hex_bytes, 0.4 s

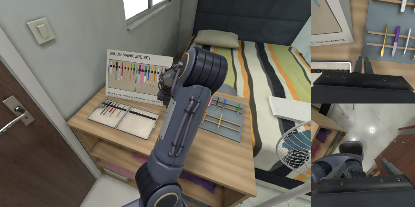R 349 338 -218, 0 100 0, 39 0 -92, 110. L 76 594 577, 9 98 18, 90 0 -43, 7. Base. Head 67 44. Camera 660, 0 70 72, 100 0 0

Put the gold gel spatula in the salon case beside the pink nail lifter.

80580380280080080000099DAE188A8038F9836EC0800800800800800
